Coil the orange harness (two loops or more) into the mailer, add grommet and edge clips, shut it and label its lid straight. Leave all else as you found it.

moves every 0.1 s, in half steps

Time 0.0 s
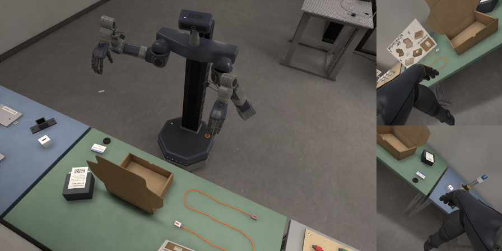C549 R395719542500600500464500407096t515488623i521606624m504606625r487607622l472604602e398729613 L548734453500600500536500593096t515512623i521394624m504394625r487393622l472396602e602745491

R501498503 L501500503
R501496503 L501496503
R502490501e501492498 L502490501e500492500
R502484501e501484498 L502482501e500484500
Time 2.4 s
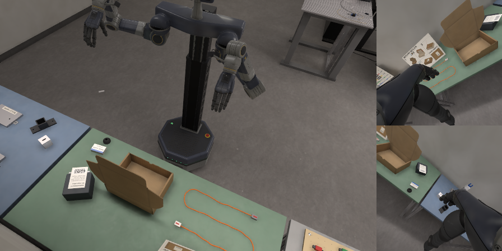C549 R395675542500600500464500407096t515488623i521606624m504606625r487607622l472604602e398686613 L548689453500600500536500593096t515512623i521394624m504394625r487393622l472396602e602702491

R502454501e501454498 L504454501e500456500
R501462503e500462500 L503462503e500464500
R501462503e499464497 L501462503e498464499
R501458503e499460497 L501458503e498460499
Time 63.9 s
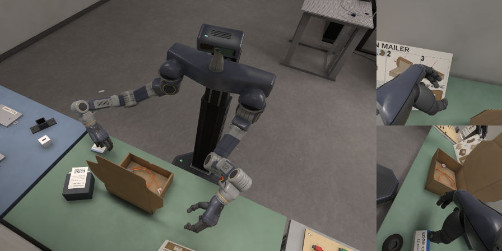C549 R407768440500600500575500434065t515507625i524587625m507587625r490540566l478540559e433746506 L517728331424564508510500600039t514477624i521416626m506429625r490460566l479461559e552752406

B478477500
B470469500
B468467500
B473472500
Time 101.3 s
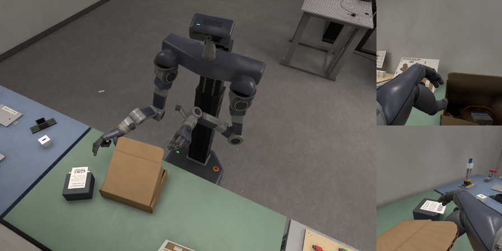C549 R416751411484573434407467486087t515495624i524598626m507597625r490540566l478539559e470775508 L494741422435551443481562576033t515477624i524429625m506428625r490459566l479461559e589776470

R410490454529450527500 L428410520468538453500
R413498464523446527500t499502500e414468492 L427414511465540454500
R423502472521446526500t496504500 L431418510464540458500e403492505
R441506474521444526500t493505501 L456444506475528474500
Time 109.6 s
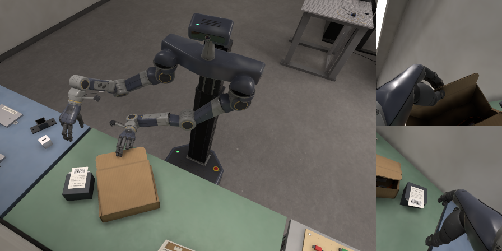C549 R381735432495599484472483405086t515496624i524597626m507597625r490540566l478539559e418737517 L435747410487538408488591539000t515456623i523443625m506443625r490459564l479461558e517744468

Lt504473485r500500497
Lt504473485i498516493m499515492r500500497l501499498
Lm499514493r500500497l500500498
Li497515494r500500497l500500498
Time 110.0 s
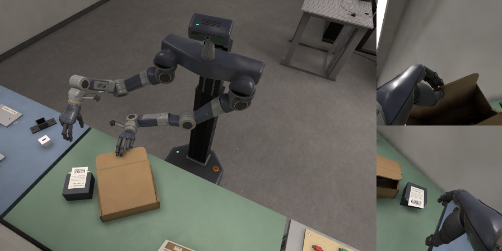C549 R381735432495599484472483405086t515496624i524597626m507597625r490540566l478539559e418737517 L435747410487538408488591539000t515456623i524444625m505444624r490460561l479460555e517744468

Lr500500497l500500498
hold
Lr500499498l500499498
R505498498500498500500 L506498502
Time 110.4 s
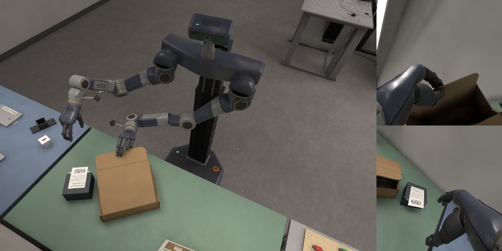C549 R381735432495599484473483405086t515496624i524597626m507597625r490540566l478539559e418737517 L435747410487538408488591539000t515456623i522444625m506443624r491459558l479460552e517744468

R515504480500492500500 L511498506500504500500
R526510460500484500500 L518496508500508500500t503473486r499499499l500499499
R531514452500478500500 L524496510502512501500
R530514449500478500500 L528494512502514501500
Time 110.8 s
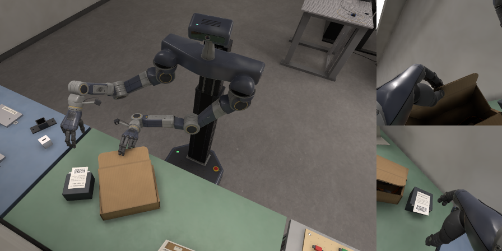C549 R386738423498599483485483403086t515496624i524597626m507597625r490540566l478539559e418737513 L438747412481539410491591541000t515456623i522444625m506444624r490458557l478459551e524753468

R530512451500480500500 L532492513499516502500m499514493r500499499e553552506
R530512451499480502500 L533492514499518502500e558550505
R531512452497478501500 L537492515500520500500
R531512453498478499500 L540492514500522500500
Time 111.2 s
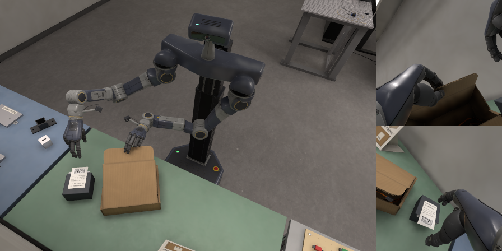C549 R392741412500599483501483401086t515496624i524597626m507597625r490540566l478539559e418736505 L445746415467539414497591542000t515456623i522444625m506444624r490457556l478459551e537764469

R529512453500480500500 L540492512500522500500
R529514453500480500500 L543492510499522502500
R532516456500480500500 L544492509499522502500
R531514460499480502500e504488470 L544492507500522500500
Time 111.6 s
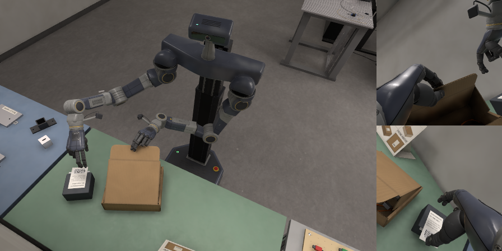C549 R398745401503599484516483403086t515496624i524597626m507597625r490540566l478539559e419734497 L453744418453539421504591542000t515456623i522444625m506444624r490457556l478459551e552772468

R532514462497480501500 L542492506502524501500
R531514464498480499500 L543492504502524501500
R533516467500478500500 L542494502500522500500
R532516469500478500500 L540494499500522500500
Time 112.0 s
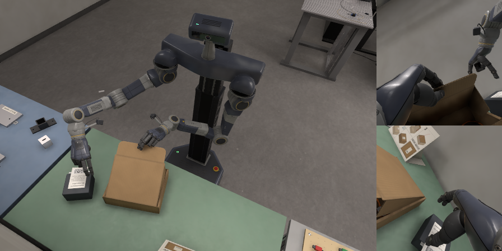C549 R404748394506599484532483407086t515496624i524597626m507597625r490540566l478539559e421732490 L461743419440540431512590541000t515456623i522444625m506445624r490457556l478459551e567776468

R533518471500480500500 L539494498499520502500
R534518476500480500500 L535492497499518502500
R533518478499480502500 L531494496502518501500
R533518478499480502500 L528494497502516501500
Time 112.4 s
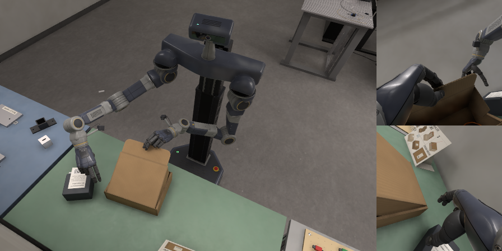C549 R411753388508599485546483413086t515496624i524597626m507597625r490540566l478539559e423731483 L467742418431541440518590540000t515456623i522444625m506445624r490457556l478459551e578777470

R535518478500480500500 L524496498499514502500
R532516481500480500500 L520496498499510502500
R520510490498488499500 L513496498502506501500
hold
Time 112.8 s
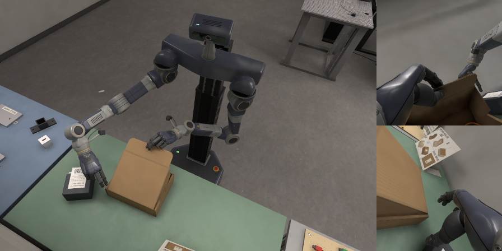C549 R416756384510598486556482419086t515496624i524597626m507597625r490540566l478539559e426729478 L471741418428541444521590539000t515456623i522444625m506445624r490457556l478458551e583777471

R504498501500500500500 Lt502473485i499515493
hold
hold
hold
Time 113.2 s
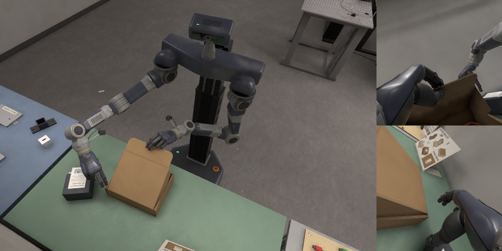C549 R417756384510598486556483419086t515496624i524597626m507597625r490540566l478539559e426729478 L471741418428541444520590539000t515456623i524444625m506445624r490457556l478458551e583777471

Lt502473486i497514494
R501498503 L499500504
hold
hold
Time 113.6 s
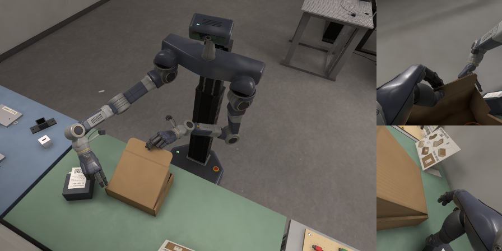C549 R416756384510598486556483419086t515496624i524597626m507597625r490540566l478539559e426729478 L470741418428541444520590539000t515456623i523444625m506445624r490457556l478458551e583777471

hold
R509526492500496500500 Lt500486494i499507497m499507497
R516556484500494500500 Lt500499500i500501500m500501500
R518568479500492500500 Lt500501500i500499500m500499500
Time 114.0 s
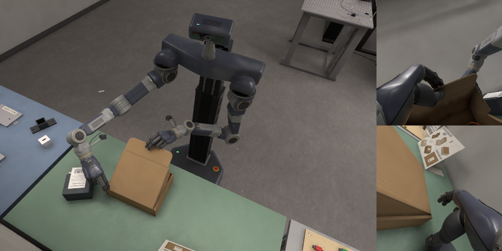C549 R418764382511598486558483421086t515496624i524597626m507597625r490540566l478539559e428731476 L470741418427541444520590539000t515458624i524443625m506444625r490457556l478458551e583777471

R518564479499492502500 Lt500502500i500497500m500497500
R518560483499494502500 Lt500503500i500496500m500496500
R518556489500494500500 L500500500t500507500i500495500m500495500r500501502l500501501
R519542500 L493500502498496499500t500508500i500498500m500497500r500503503l501503503
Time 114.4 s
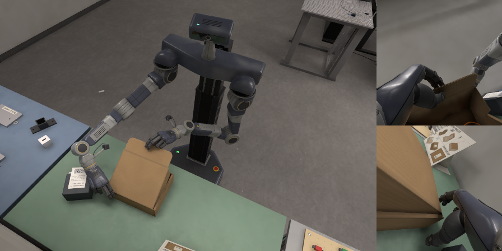C549 R422777378511599487562483424086t515496624i524597626m507597625r490540566l478539559e433732470 L470741418428541444520590539009t515463624i524438625m506439624r490458557l478459552e583777471

R518526510e499520515 L487500502498490499500t500506501i500499500m500498501r500502506l501502505
R511512512 L484500503500488500500t500504501r500501505l500501503
L482502502500488500500r500500505l500500502
Ri502497500 L483502500499490497500r500500505l500500502
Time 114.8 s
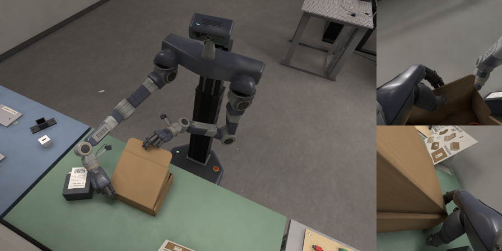C549 R423779379511598486561482423087t515496624i522600625m507597625r490540566l478539559e432735473 L466741419433540437517590540015t515468624i524438625m506438625r490460562l478461556e578777470

Ri503496501 L484502499499490497500r500500506
Lr500500507l501500502
Ri504496501 L495504496r500499507
Lr499499506l500500502
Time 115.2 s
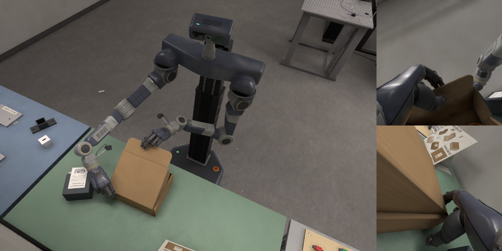C549 R423779379511598486561482423087t515496624i522599625m507597625r490540566l478539559e432735473 L465741419436540434517590539015t515468625i524438625m506438625r490460567l479461558e574777469

Ri505495501
Ri505495501 L498506493502500501500t500496500i500503500m500503500r500500502l500500501
Ri505495501 Lt500494500i500504500m500505500r500501500
Li500505500m500505500r500500499
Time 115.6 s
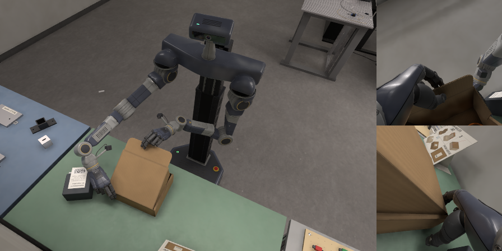C549 R423779379512598486561482423086t515496624i523598625m507597625r490540566l478539559e432735473 L465741419437541434516590540008t515464625i524441625m506441625r490460566l479461559e574777469

Ri505495501 Lt500495500i500505500m500505500
Lt500495500i500505500m500505500r500500501
Lt500495500i500505500m500505500
Lt500498499i500503500m500501499
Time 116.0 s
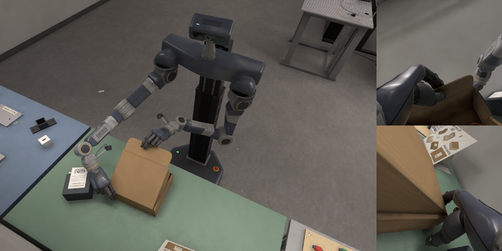C549 R423779379511598486561482423086t515496624i524598625m507597625r490540566l478539559e432735473 L465741419437541434516590540000t515461625i524446626m506446626r490459565l479461559e574777469

Lt501488496i499505498m500504497r500500501l500500499
Lt502478490i497509495m499509494r500500498l501500497
Lt504471486i497513494m499513493r500500497
Lm499512494r500500497l501499497
